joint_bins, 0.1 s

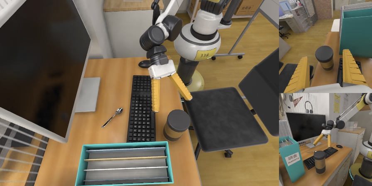R joints 53 39 131 52 68 106, 598 -436 213, 81 14 -57, 17 -98 0, 111. Torso joints 13. Camera 811 -597 664, -55 9 -83, 20 98 -2

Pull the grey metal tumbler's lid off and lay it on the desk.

126 133 134 128 127 129 255 128
